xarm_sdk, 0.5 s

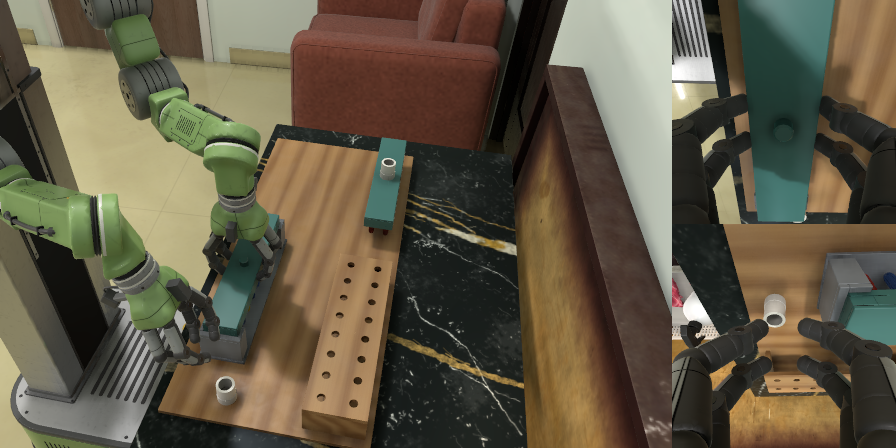R 393 -300 834, 43 0 -90, 0 100 0, 23, tips 18 -20 146, 18 19 147, -18 19 147, -18 -19 147. L 402 -99 805, 0 0 -100, 100 0 0, 52, tips 18 33 146, 18 -34 146, -18 -34 146, -18 33 146. Base. Camera 668 -792 1597, -11 72 -69, 98 18 4
right.set_servo_cartesian([392.5, -299.7, 834.0, -179.9, 25.2, -180.0])
right.set_gripper_position(157)
right.move_thumb(18.4, -19.8, 146.5)
right.move_index(18.4, 19.4, 146.7)
right.move_middle(-18.4, 19.1, 146.6)
right.move_ring(-18.4, -19.3, 146.5)
left.set_servo_cartesian([402.4, -99.2, 805.4, 179.9, -0.2, 90.0])
left.set_gripper_position(348)
left.move_thumb(18.5, 33.3, 145.8)
left.move_index(18.4, -34.4, 145.7)
left.move_middle(-18.4, -34.3, 145.8)
left.move_ring(-18.4, 33.4, 145.8)
base.move(0.0, 0.0, 0.0)

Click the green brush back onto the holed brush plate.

right.set_servo_cartesian([396.5, -299.7, 832.5, -180.0, 22.5, -180.0])
right.set_gripper_position(180)
right.move_thumb(18.4, -22.8, 146.5)
right.move_index(18.4, 22.4, 146.7)
right.move_middle(-18.4, 22.1, 146.5)
right.move_ring(-18.4, -22.3, 146.5)
left.set_servo_cartesian([402.1, -98.6, 805.3, 179.9, -0.2, 90.0])
left.set_gripper_position(248)
left.move_thumb(18.4, 17.3, 141.8)
left.move_index(18.4, -9.4, 139.7)
left.move_middle(-18.4, -9.3, 139.8)
left.move_ring(-18.4, 9.4, 139.8)
base.move(-0.1, 0.2, 0.0)
